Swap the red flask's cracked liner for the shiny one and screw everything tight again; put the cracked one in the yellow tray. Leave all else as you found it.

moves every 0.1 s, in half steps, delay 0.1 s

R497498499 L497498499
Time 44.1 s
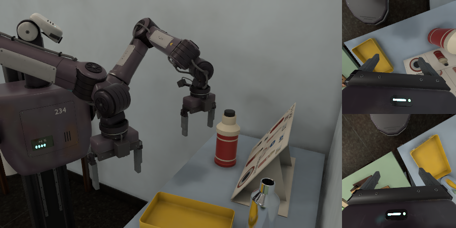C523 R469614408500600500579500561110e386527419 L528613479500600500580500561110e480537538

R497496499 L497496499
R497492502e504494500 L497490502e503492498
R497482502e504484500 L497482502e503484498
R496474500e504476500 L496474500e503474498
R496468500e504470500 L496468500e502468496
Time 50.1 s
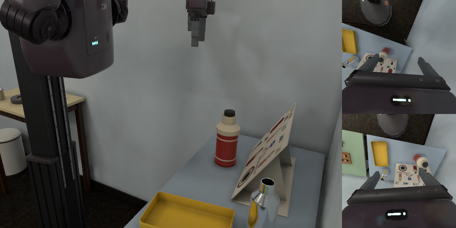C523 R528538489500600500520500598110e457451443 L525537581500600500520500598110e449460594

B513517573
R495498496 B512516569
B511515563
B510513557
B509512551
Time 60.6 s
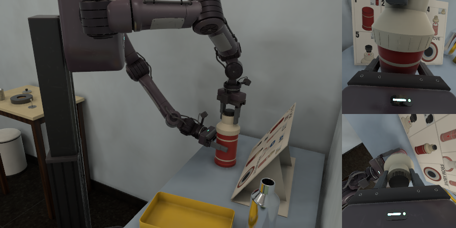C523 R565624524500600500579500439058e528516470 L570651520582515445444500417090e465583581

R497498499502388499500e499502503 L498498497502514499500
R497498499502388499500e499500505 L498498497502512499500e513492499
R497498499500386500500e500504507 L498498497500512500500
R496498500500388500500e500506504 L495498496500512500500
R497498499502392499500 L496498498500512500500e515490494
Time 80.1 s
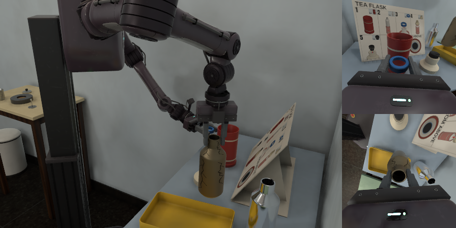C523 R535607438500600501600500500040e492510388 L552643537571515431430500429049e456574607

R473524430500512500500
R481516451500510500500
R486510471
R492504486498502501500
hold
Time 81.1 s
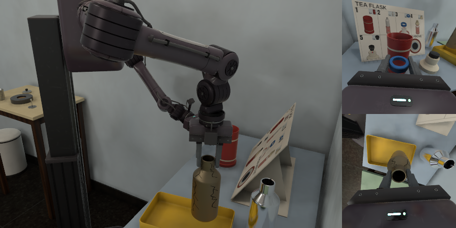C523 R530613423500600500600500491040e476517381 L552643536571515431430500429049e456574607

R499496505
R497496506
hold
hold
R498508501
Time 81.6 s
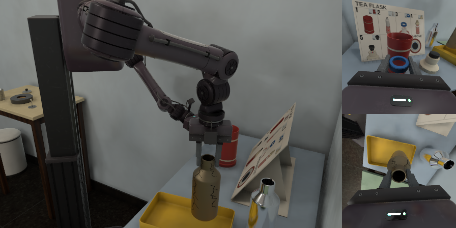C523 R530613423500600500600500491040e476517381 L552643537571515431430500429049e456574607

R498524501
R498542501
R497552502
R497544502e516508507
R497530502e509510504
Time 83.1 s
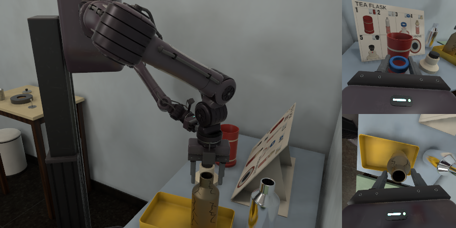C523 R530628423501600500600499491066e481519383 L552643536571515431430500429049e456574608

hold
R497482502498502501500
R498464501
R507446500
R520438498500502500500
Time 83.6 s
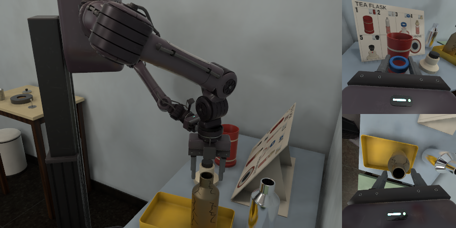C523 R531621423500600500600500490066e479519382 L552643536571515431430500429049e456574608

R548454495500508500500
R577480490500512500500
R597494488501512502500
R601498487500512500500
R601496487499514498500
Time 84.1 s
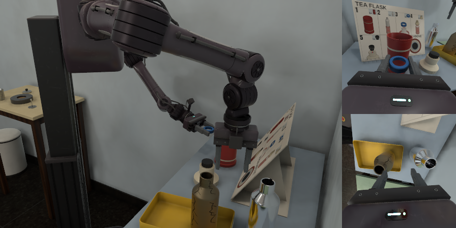C523 R553615420500600500598500481066e493516388 L552643536571515431430500429049e456574608

R592496488499514498500
R573496490499510498500
R552496493500508500500
R532498495
R517498497499502498500
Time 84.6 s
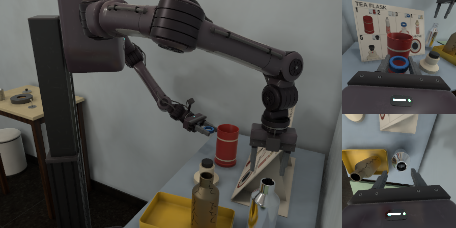C523 R572615417499600501596501471066e506516398 L552643537571515431430500429049e456574608

R504498500
hold
hold
R497508502
R498522501
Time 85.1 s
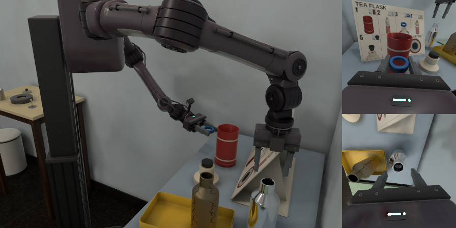C523 R573615417500600500596500471066e507516399 L552643536571515431430500429049e456574608

R498538501
R499550503
R498546504
R497532502500500500468
R497518502
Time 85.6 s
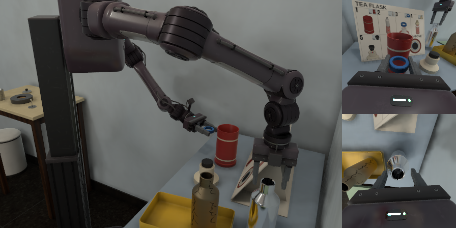C523 R573627417499600500596501471066e509521402 L552643536571515431430500429049e456574608

R498508501
R497502502
hold
hold
hold
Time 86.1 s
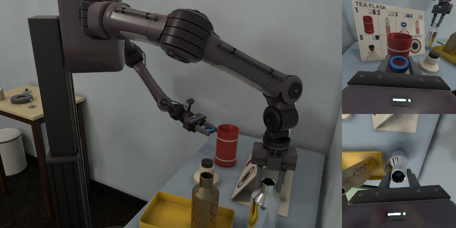C523 R573629417500600500596500471039e510522402 L552643537571515431430500429049e456574608

hold
hold
R496482505
R492462509499498498500
R480440525499494498500
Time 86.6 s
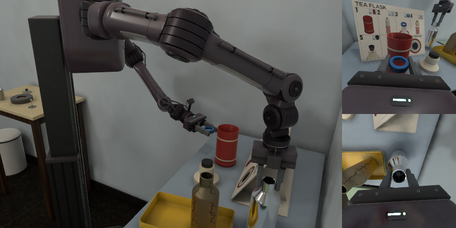C523 R573625418500600500596500472039e509521401 L552643536571515431430500429049e456574608

R463424544500490500500
R455426561500484500500e484468484
R450438573500482500500
R449450583501480502500
R449458587501478502500
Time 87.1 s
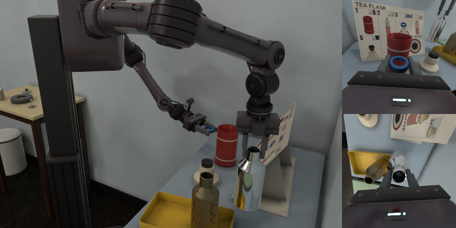C523 R561608435500600499599500486039e504514396 L552643537571515431430500429049e456573607

R457460592500478500500e521478520
R462460594500478500500e530466531
R468460597500476500500e536460542
R471460598501476502500e540466549
R479458600501476502500e543460558
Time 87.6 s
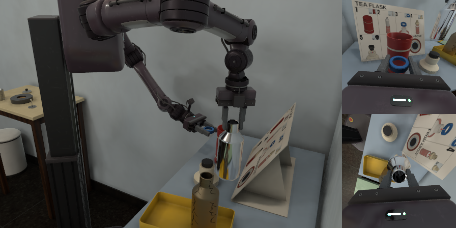C523 R552599458500600499600500507039e509507402 L552643536571515431430500429049e456574608

R487460600500476500500e544454572
R497460599499476498500e542460580
R506460598500476500500e537458587
R512462600502478499500e530458591
R513464599502478499500e526470592
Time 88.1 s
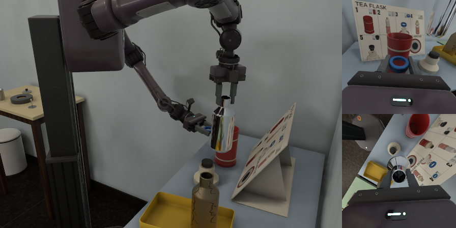C523 R552587489500600499595500531039e521493426 L552643537571515431430500429049e456574607

R521472599502476499500e524484597
R530482599500476500500
R536492594500478500500
R540498588502478499500
R534500570501482497500
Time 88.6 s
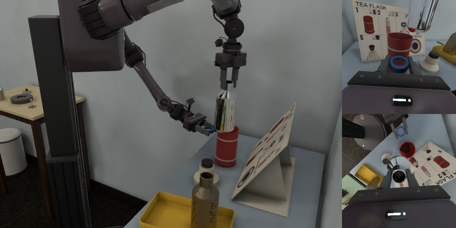C523 R561584516499600500586501552039e526492454 L552643537571515431430500429049e456574607

R524500549501488497500
R513498527502494499500
R506496510502496499500
R501498502
R499498498500500500500
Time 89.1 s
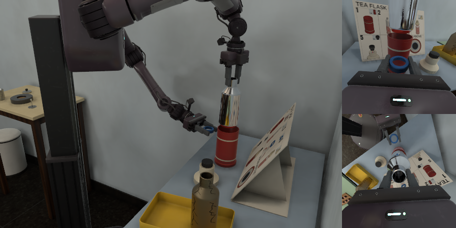C523 R565584524500600500582500557039e525493463 L552643537571515431430500429049e456574608

R496498498
hold
hold
hold
R497498495
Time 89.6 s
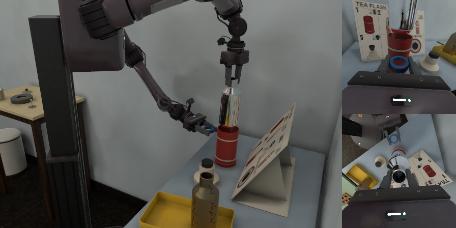C523 R565584525500600500582500557039e525493464 L552643537571515431430500429049e456574608

R498498492
R498498492
hold
hold
R496498498 L499496498
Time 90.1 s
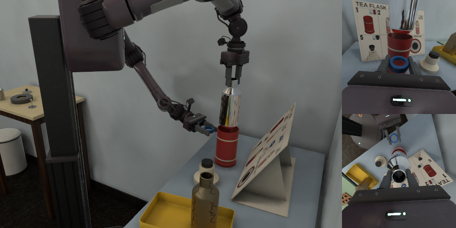C523 R565584524500600500582500557039e526493463 L552643537571515431430500429049e456574608

R496510498 L499482498
R496522498 L497466499
R496530498 L496450498
R496536498 L498438497
R496552498 L499432498
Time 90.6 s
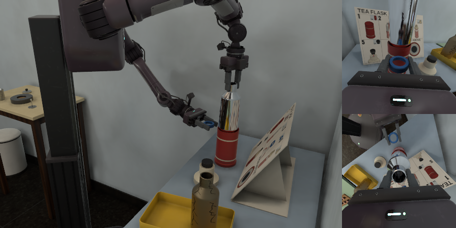C523 R565591524500600500582500557039e527497464 L552633537571515431430500428049e454568614

R496570498 L498434497
R498586497 L498440497
R498594497 L499450498
R498590497 L499464498
R498582497 L498478497
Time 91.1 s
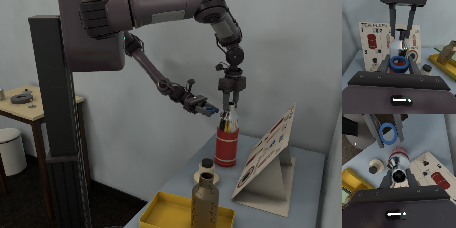C523 R565615524500600500582500557039e528511468 L552618537571515431430500429049e452562621

R496560498 L498490497
R495538496
R496522498
R498514497500500500527
R498506497
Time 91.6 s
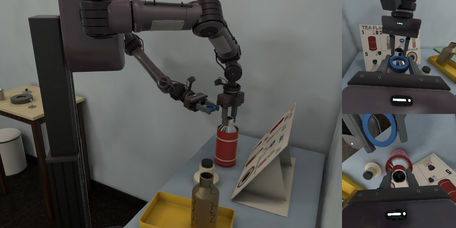C523 R565627524500600500582500557039e528518471 L552617537571515431430500429049e452561621

hold
hold
hold
hold
hold
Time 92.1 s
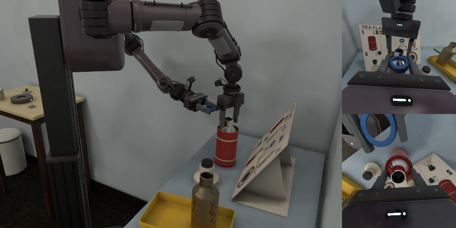C523 R565627524500600500582500557066e528518471 L552617537571515431430500429049e452561621

hold
R498480497
R497462495502500499515
R491446489
R482440478500502500500
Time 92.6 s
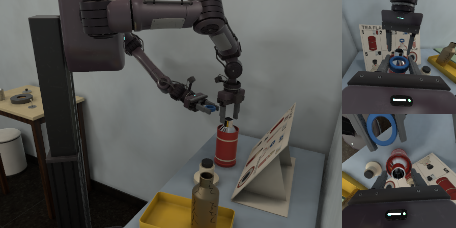C523 R565622524500600500582500557066e528515469 L552617537571515431430500429049e452561621

R467460452500506500500 L507498489
R449492428500508500500 L517500478
R442518416500510500500 L532500460
R444534415499510503500 L544500449
R448556426499508503500 L550500448
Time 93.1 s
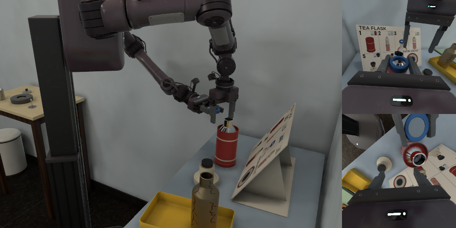C523 R552619505500600500586500551081e529509446 L559617529570515431430500429049e458565616

R455574438500508500500 L548500451
R459584445500506500500e496554465 L539500459
R463582452500506500500e491566461 L527500471
R468568461e488566463 L515500482
R476550470500504500500e490550478 L507498489
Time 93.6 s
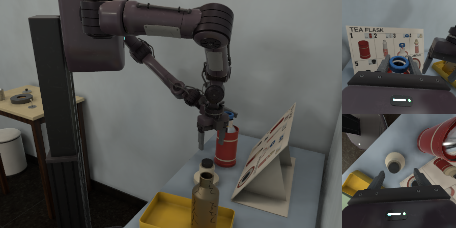C523 R542640491500600500589500546081e527524434 L569618519571515431430500429049e467568607

R484532481
R492516491
R495506496
hold
R497498499
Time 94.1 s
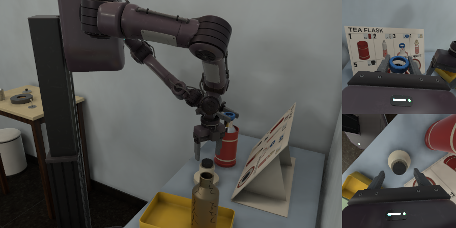C523 R540645488500600500590500544081e526527432 L569618519571515431430500429049e467568606

hold
hold
hold
R499498503
hold
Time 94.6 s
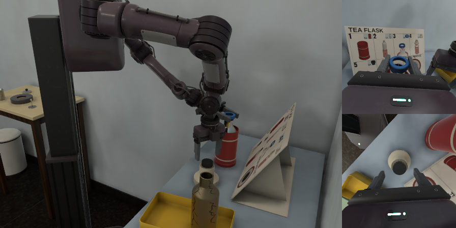C523 R540645488500600500590500545081e526527432 L569618519571515431430500429049e467568606

hold
hold
R498512501 L498504501
R498528501 L498512501
R498548501 L498518501
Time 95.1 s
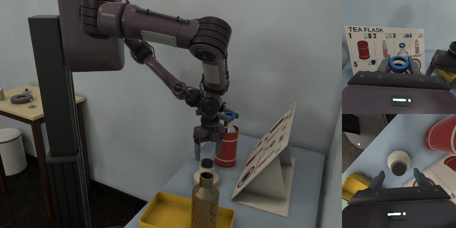C523 R540648488500600500590500545081e526529434 L569620519571515431430500429049e467569606

R500562500 L498516501
R498556501 L498512501
R498540501 L497508499
R497526499 L497504499
R497514499
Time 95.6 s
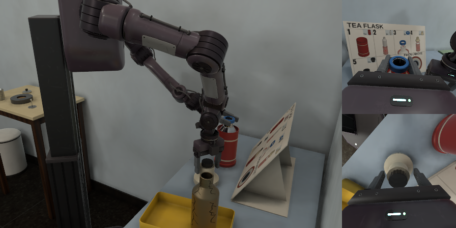C523 R540662489500600500590500545081e526538439 L570623519571515431430500429049e467570604

R500504500
hold
R497500499
R497500499499500498466 L497498499500500500540
L497498499500500500540
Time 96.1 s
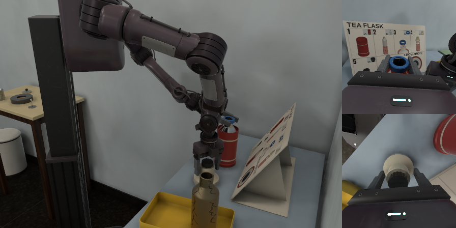C523 R540663489500600500590500545081e525538439 L570623519571515431430500429049e467570604

R497498499 L497500499500500500540
L497500499500500500540
L497498499500500500540
hold
hold
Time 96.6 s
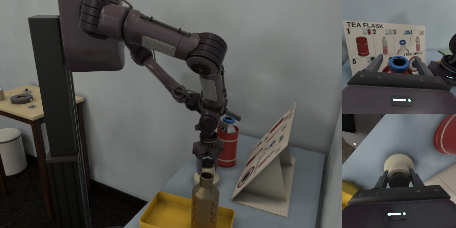C523 R540663489500600500590500545057e526538439 L569623519571515431430500429089e467570604

hold
hold
hold
hold
hold
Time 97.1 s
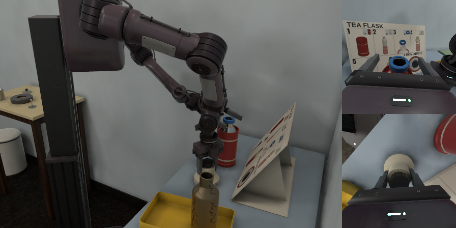C523 R540663489500600500590500545057e526538439 L569623519571515431430500429110e467570604

L497510499
R497494499 L497528499
R498482501 L497552499
R503462505 L497570499
R510436513500496500500 L497580499
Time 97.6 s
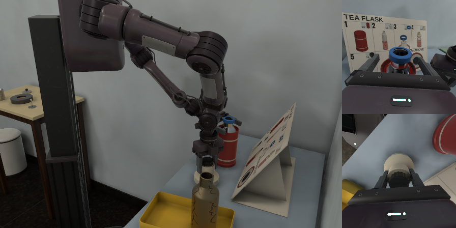C523 R540658489501600500590500545057e526536438 L570634519570515431430500429110e468574597

R513412522501494502500 L497580499
R516400528500494500500 L498562501
R516398528500494500500 L497542502500498500470
R516396528500494500500 L497524502
R517396529498492501500 L496514500
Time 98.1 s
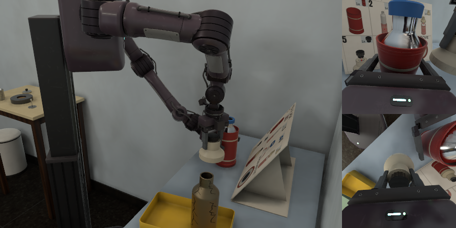C523 R545632496501600501587499550057e528521436 L569650519571515431430500428108e470580582

R521400532498492501500
R524404537500492500500
R529410546500488500500
R537422555500484500500
R546454568500480500500
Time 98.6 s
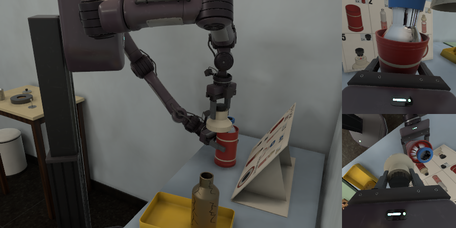C523 R552609506500600500582500558057e529510441 L569650519571515431430500428090e470580581

R550486578500478500500
R543504565499480498500
R532508546501484497500
R518506527502490499500
R507502512
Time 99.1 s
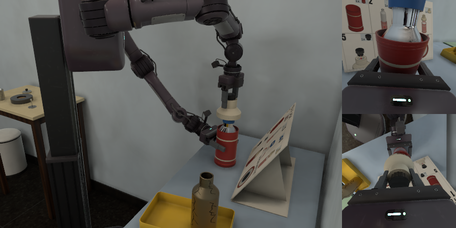C523 R564606523500600500570500571057e529509463 L569650519571515431430500428090e470580582

R502500503500498500500
hold
hold
hold
hold
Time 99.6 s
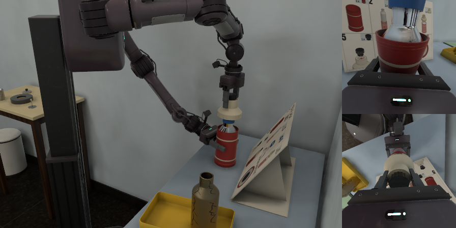C523 R565607524500600500569500572057e529509465 L569650519571515431430500428090e470580582

hold
R498500497
hold
hold
R496498498
